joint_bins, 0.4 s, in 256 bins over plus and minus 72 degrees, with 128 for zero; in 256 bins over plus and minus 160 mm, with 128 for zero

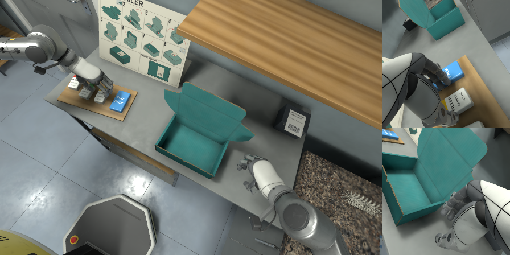R joints 90 103 -113 109 -51 25 140, 535 -397 165, 7 5 -100, 82 57 9, 34, tips 14 25 134, 25 76 135, 7 76 135, -12 76 131. L joints 57 71 -63 109 104 -51 -34, 598 253 64, -1 0 -100, -24 97 0, 54, tips 13 -16 134, 25 -86 136, 6 -86 135, -11 -86 131. Torso joints 771. Base. Camera 346 -222 738, 40 8 -91, 45 -89 12

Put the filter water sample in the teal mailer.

128 128 128 128 128 128 128 85 128 128 128 128 128 128 128 128 128 128 128 128 123 124 126 125 123 132 126 134 128 128 128 128 128 128 128 128 128 128 128 128 128 128 128 128
